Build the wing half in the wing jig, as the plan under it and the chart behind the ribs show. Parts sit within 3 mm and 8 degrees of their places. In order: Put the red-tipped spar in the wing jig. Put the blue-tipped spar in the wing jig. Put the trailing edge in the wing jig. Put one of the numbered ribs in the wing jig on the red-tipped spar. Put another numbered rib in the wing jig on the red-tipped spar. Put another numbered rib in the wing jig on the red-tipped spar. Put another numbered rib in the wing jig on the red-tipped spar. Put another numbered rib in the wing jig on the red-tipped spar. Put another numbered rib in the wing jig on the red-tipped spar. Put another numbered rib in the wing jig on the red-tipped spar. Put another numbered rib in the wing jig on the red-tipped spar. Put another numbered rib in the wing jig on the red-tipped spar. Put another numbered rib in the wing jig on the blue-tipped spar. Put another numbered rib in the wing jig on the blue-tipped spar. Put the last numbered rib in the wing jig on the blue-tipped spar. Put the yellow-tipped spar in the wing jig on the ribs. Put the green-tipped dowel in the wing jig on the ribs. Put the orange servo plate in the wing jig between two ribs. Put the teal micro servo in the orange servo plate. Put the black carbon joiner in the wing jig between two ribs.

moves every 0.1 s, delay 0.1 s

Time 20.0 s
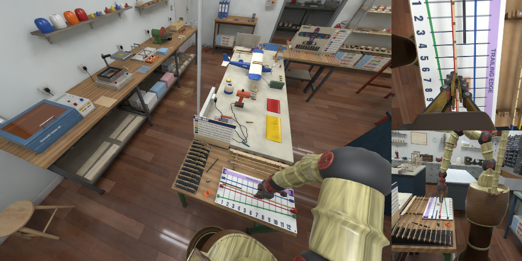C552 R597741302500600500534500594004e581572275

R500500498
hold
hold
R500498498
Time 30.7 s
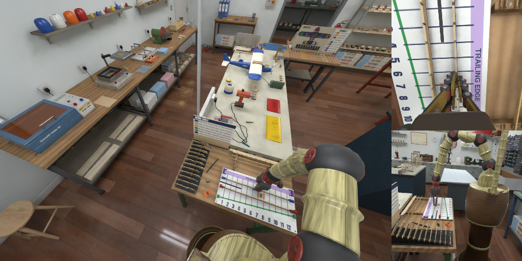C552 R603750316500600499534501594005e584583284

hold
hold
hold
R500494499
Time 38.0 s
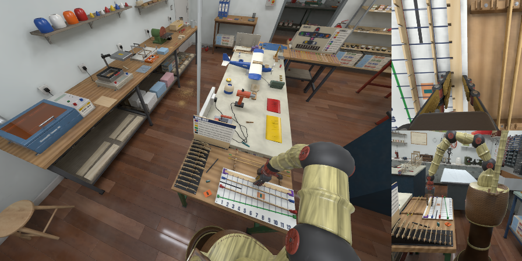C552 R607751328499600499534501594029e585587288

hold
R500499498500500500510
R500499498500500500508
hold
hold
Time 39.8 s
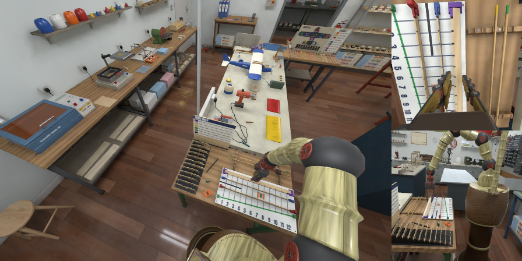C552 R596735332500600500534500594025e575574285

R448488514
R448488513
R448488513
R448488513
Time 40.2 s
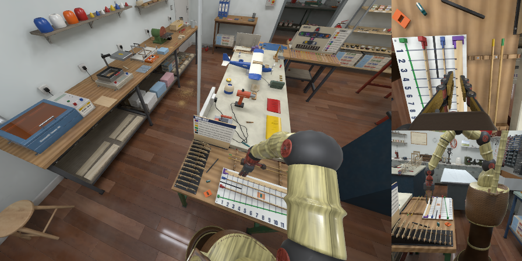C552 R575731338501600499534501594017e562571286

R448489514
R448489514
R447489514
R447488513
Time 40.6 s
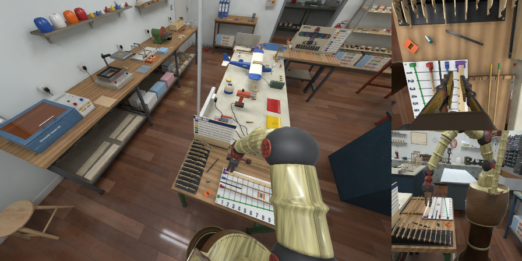C552 R553726344501600499534501594017e549569287

R448488513
R448488513
R448488514
R450488513
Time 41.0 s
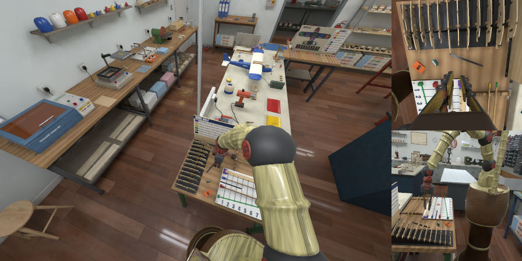C552 R529722351501600499534501594017e534568288

R454489512
R465492509
R477494505
R490496501
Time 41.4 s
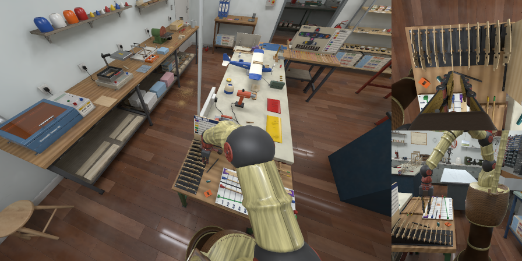C552 R513718356501600499534501594017e528569288

hold
hold
hold
R492504500
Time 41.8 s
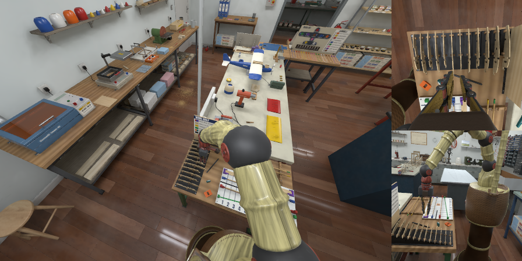C552 R511718356500600499534501594017e526569289

R483510501
R471520503
R464527504
R464531503
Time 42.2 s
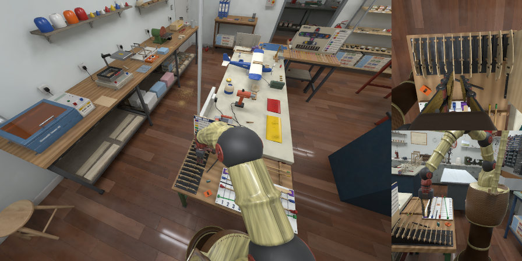C552 R502724358500600499534501594017e519577293

R470530502
R483523500
R494514498
R500505499
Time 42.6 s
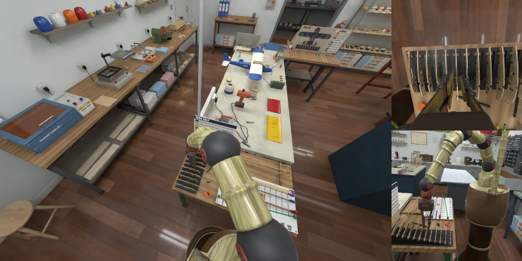C552 R492735359501600499534501594017e515584296

hold
hold
hold
hold
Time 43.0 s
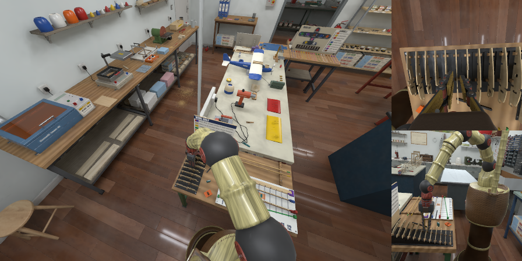C552 R492737359500600499534501594017e514586297

R501502498
R501506498
R501511498
R500513499
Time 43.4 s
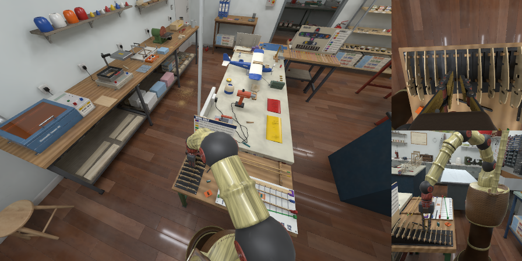C552 R492739359500600499534501594017e514587298

R501511499
R500506499
hold
hold
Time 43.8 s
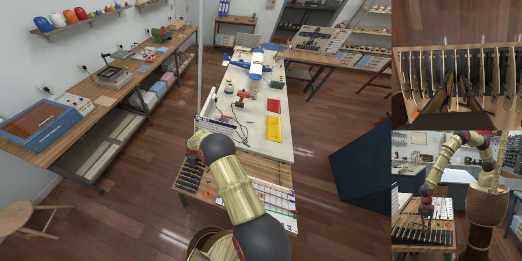C552 R492744359500600499534501594017e513590299

R501498498
R501498498501500500483
hold
hold
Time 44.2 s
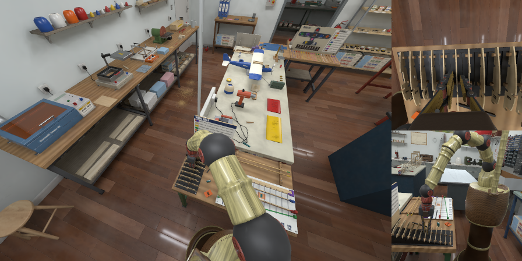C552 R492744359500600500534500594017e513590299

hold
hold
hold
hold
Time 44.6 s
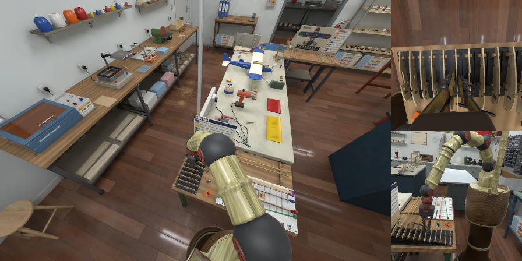C552 R492744359500600500534500594003e513590299

hold
hold
hold
R500493499
R500486499
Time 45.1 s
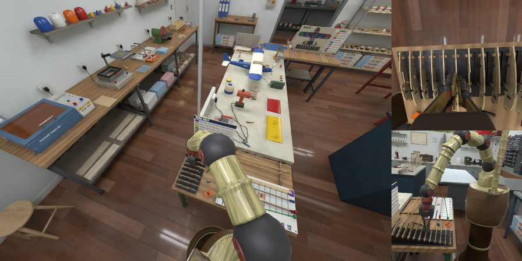C552 R492744359500600500534500594002e513590299

R500481499
R501480498500501500500
R505477496499503500500
R509475494499506500500
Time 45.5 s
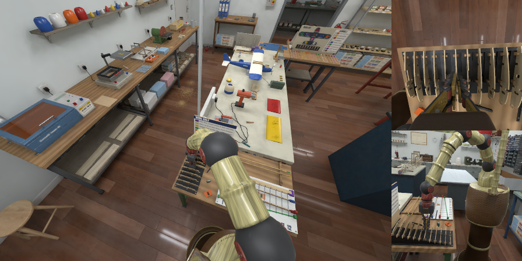C552 R492738359500600500535500594002e514586297

R515481491499511500500
R521491487499515500500
R524498486499518500500
R526500485499519500500
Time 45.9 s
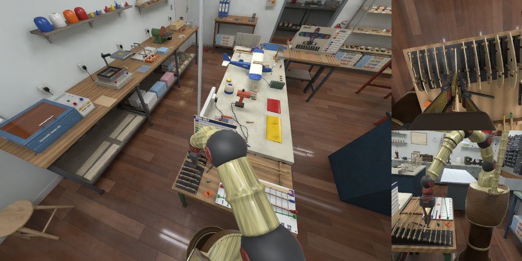C552 R498731356500600499548501588002e518579294

R526500485499519500500
R525501485500518499500
R525501485499518499500
R525501485499519500500
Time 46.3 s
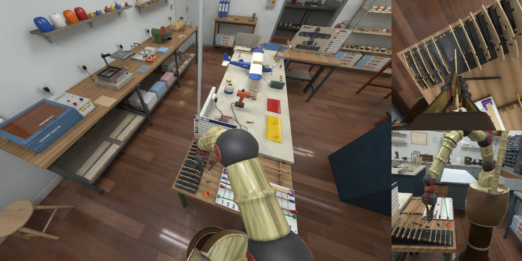C552 R508732350499600498570502571002e524576292

R526500485499519500500
R526500485499518499500
R526501485499518499500
R526500485499519499500
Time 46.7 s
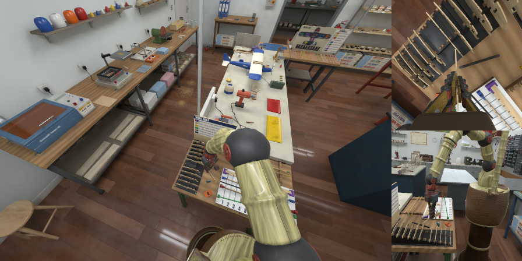C552 R518733345499600497587503550002e529575291

R525500485499519499500
R525501485499519499500
R525501485499518500500
R526501485499518500500
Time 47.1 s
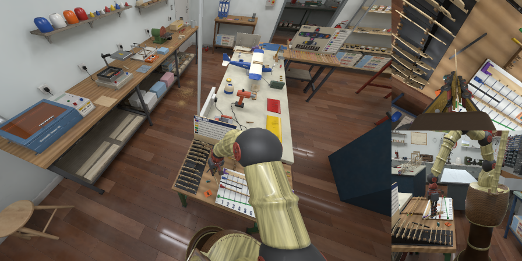C552 R529734339499600496597502524002e535573290

R526500485499518499500
R526500485499519499500
R525500485499519499500
R525501485499518499500
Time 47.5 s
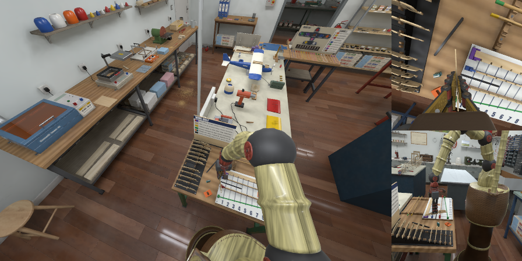C552 R539735333498600495600502497002e542572289

R524502486499517499500
R523504487499516499500
R517509490499512499500
R510513493500508499500
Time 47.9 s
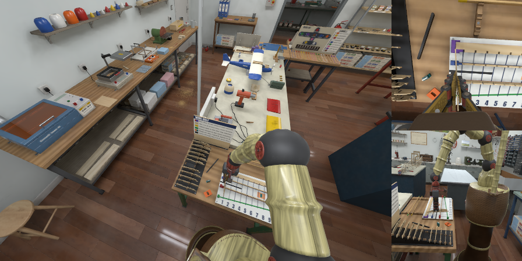C552 R550737327497600494595501470002e549573288

R504513496500504499500
R501509498
R500504499
R500501498
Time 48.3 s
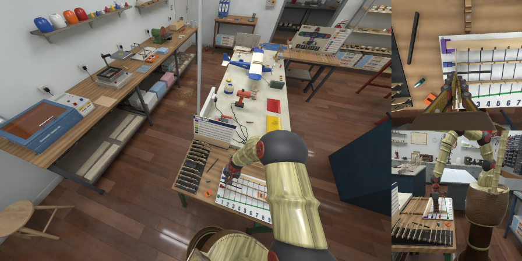C552 R552742326498600494594500465002e550576290

hold
hold
R501500498
R501502498
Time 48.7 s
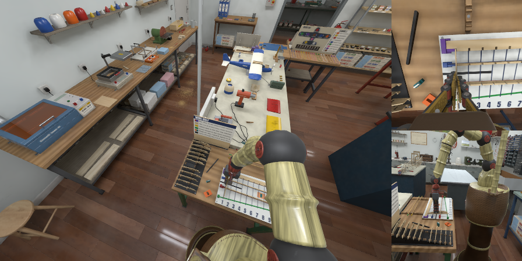C552 R552743326498600494594500465002e550576291

R500504498
R500504499
R500504500
R501503500
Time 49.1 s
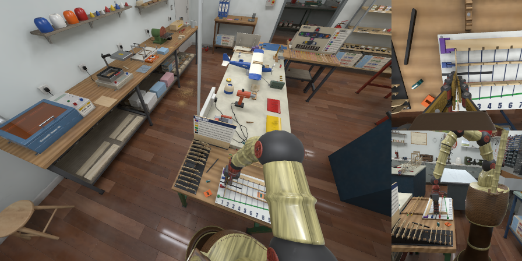C552 R552745326498600494594500465002e550578292

R501503499502500500500
R500504498503500500500
R500504497504500499500
R500504498505500498500
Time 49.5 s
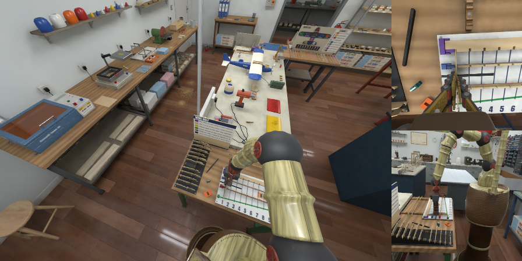C552 R552747326498600496594501465002e550580292

hold
hold
R500499499
hold
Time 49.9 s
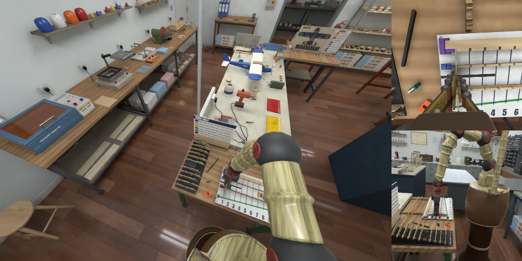C552 R552748326500600500594500465002e550580292

R500499499500500500511
hold
hold
hold
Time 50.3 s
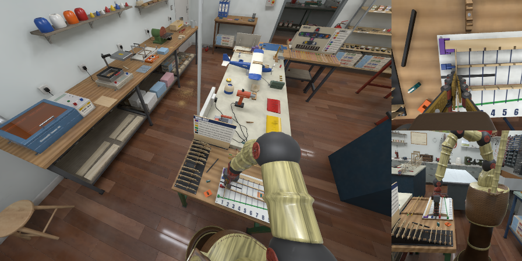C552 R552748326500600500594500465002e550580292

hold
hold
hold
hold
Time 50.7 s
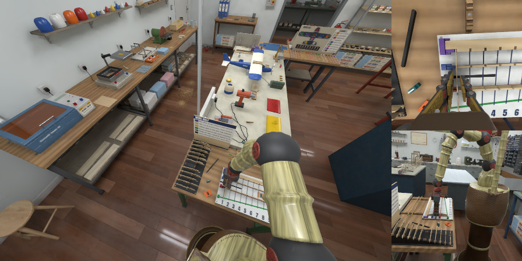C552 R552748326500600500594500465017e550580292

R500494498
R500488498500499500500
R499478499
R496472499500497500500
R489474499500493500500
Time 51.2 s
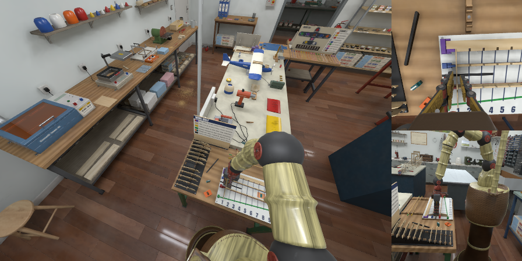C552 R552744326500600500594500466017e549576289

R481482499500488500500
R475491500500484500500
R471496500500482500500
R470499500500482500500
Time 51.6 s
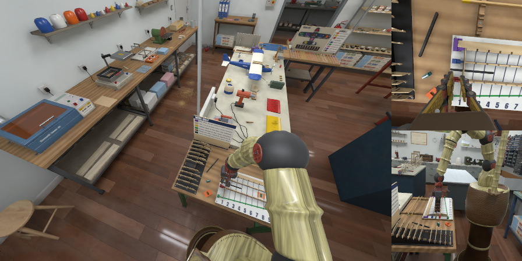C552 R545736327500600500598500481017e544570286

R470499499500482500500
R470498498500481501500
R470498499500481501500
R471498499500481501500
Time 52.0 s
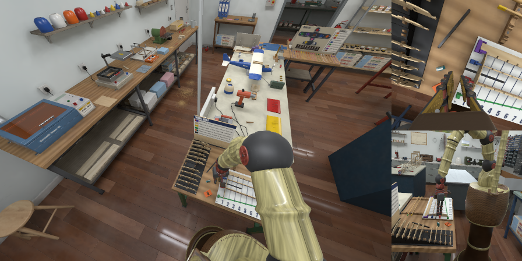C552 R532736327500600500600500508017e536570286

R470499499500481500500
R470499500500481500500
R470499500500482500500
R470499499500482501500
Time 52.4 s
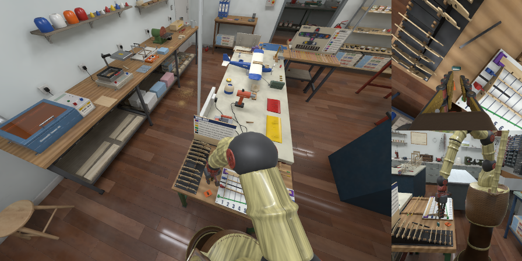C552 R520737327501600500594499535017e528571286

R470499499500481501500
R470498499500481501500
R470498500500481500500
R470498500500481500500
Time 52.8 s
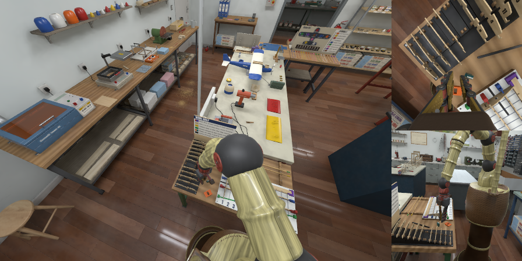C552 R506737327500600500579500562017e519573285

R471499499500481501500
R471499499500482501500
R471499499500482501500
R470498499500482501500
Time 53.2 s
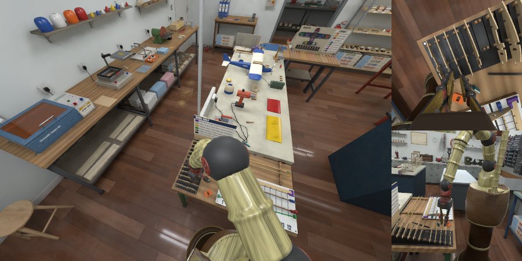C552 R495737328500600499562500579017e514574284

R471499499500482500500
R476504499501485500500
R483509500501489501500
R491511499500494501500
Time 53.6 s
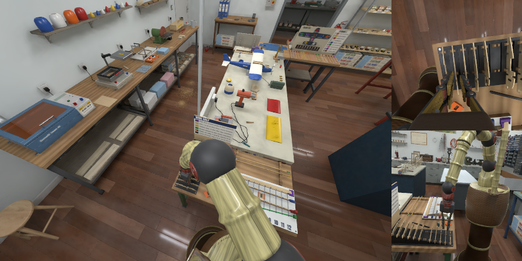C552 R483738328501600500540500592017e507576284

R497508499
R500504498
hold
hold
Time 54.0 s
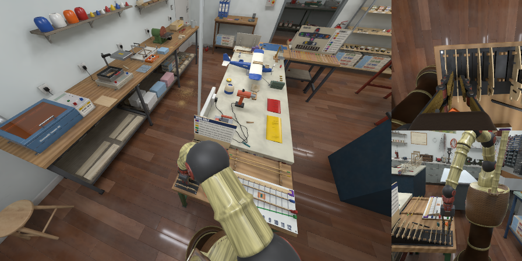C552 R481742328500600500535500594017e505580285

R500502499500499500500
R500507499
R501512499
R501513499
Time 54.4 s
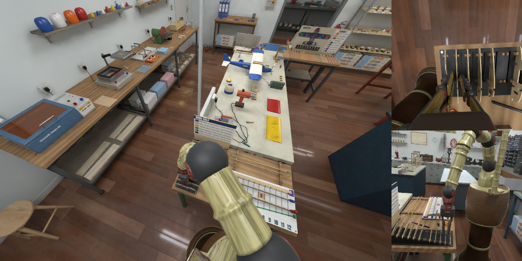C552 R481744329500600499534501594017e504582287

R500510499
R500506499
hold
hold
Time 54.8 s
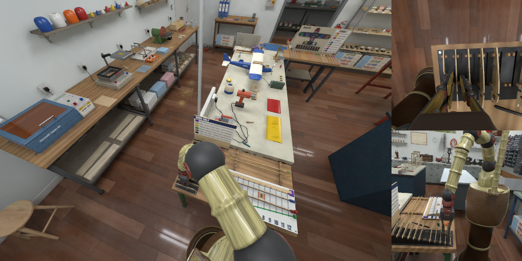C552 R481749328500600499534501594017e503585288

hold
R500498498500500500483
hold
R500499499
hold
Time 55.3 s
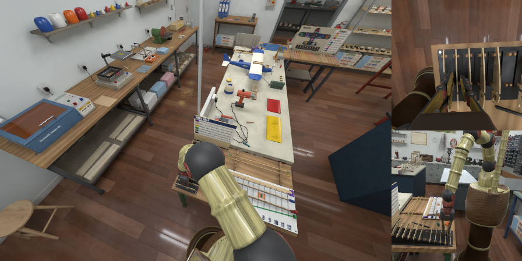C552 R481749328500600499534501594017e503585288

hold
hold
hold
hold
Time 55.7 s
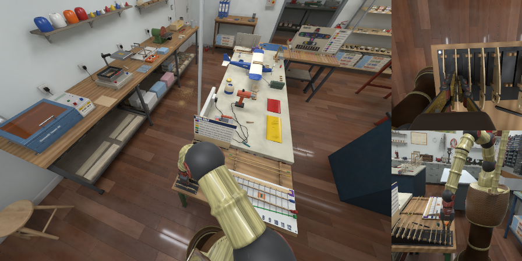C552 R481749328500600499534501594003e503585288

hold
hold
hold
hold
R501492498
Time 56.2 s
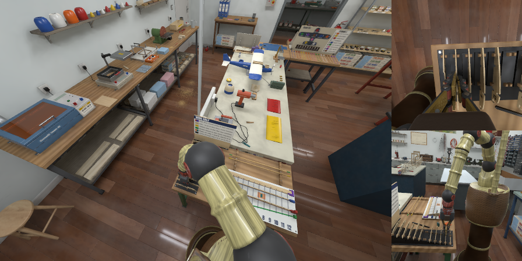C552 R481749328500600499534501594002e503585288

R501486498
R500481499
R501480499
R505476499500502500500
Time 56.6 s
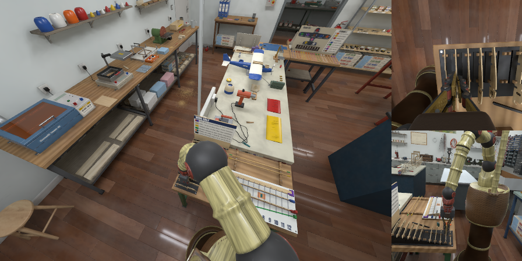C552 R481744328500600500534500594002e504582286

R512475498500506500500
R520480498500511500500
R528489497499515500500
R532497497499518500500
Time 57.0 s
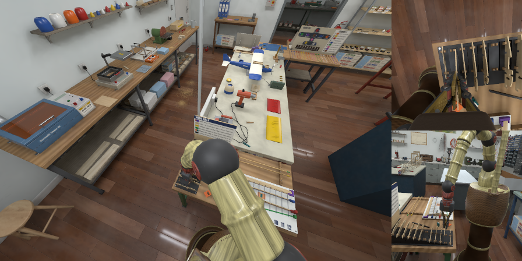C552 R487736328500600499545501590002e509574283

R533499497499519500500
R534499496499519499500
R534498496499518499500
R534498496500518499500
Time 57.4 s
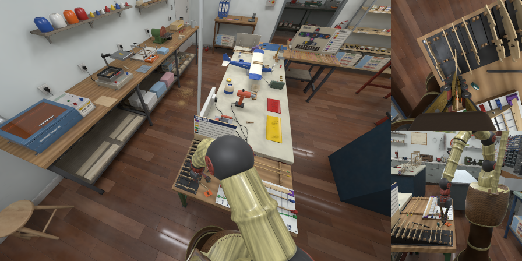C552 R501736327499600498567502574002e517572284

R534499497500519500500
R534499497499519500500
R534499497499519499500
R533498497499518499500
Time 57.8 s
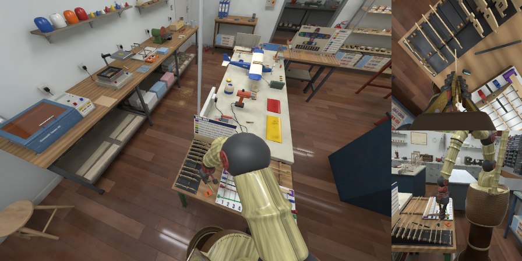C552 R515736326498600497585503553002e525571285

R533499496499518499500
R534499496499519499500
R534499496499519499500
R534498497499519499500
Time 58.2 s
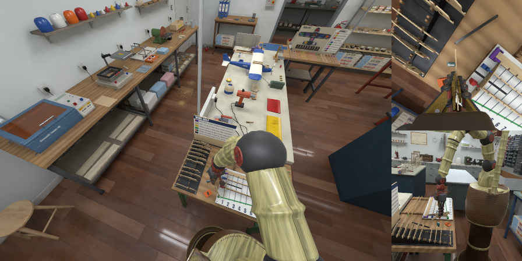C552 R528736325498600496596503528002e534571286

R534498497499518499500
R534499496499518499500
R533499496499519499500
R533499496499519498500
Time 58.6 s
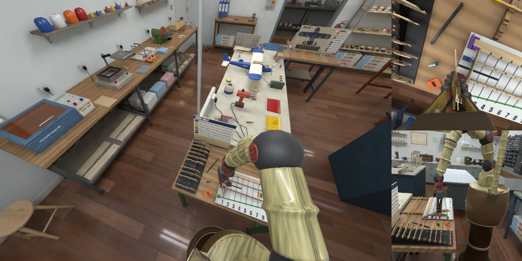C552 R542736324497600495600503502002e543570286

R534499497499518498500
R533500497499517499500
R530502497499516499500
R522507497500512499500
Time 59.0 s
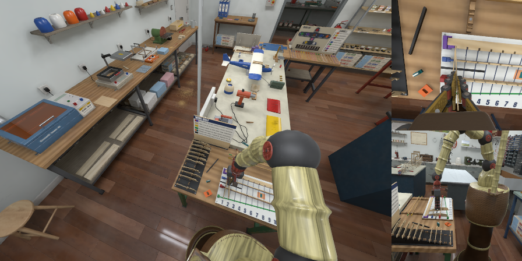C552 R556737323497600494597502476002e552571286

R513512498500508499500
R505513499500504499500
R502510499
R500504498
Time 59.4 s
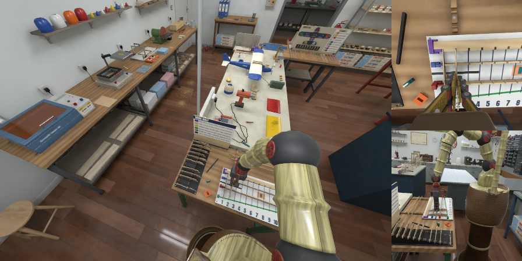C552 R560742323497600494594500466002e556575289

hold
hold
hold
R501501499
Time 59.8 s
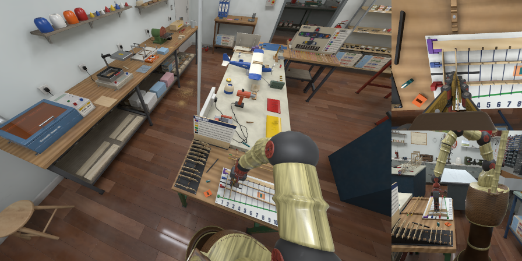C552 R561743323498600494594500466002e556576289

R501503499
R500504499
R500504499
R500504499
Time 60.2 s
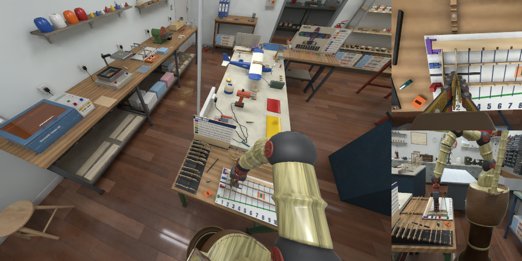C552 R561744323498600494594500466002e556577290

R501503500
R501503500501500500500
R500503498502500499500
R499504497504500498500
